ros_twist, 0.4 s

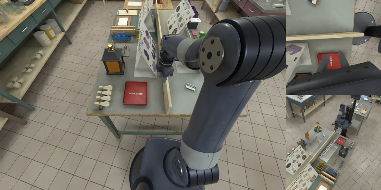R 471 152 1071, 0 1 -100, -90 -43 0, 34. Base. Camera 9 169 1590, 53 11 -84, 21 -98 0

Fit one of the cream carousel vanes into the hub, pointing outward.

twist: {linear: {x: -0.056, y: 0.258, z: -0.055}, angular: {x: -0.02, y: 0.00, z: -0.20}}
gripper: {position: 0.034}
cmd_vel: {linear: {x: 0.000, y: 0.000}, angular: {z: 0.000}}
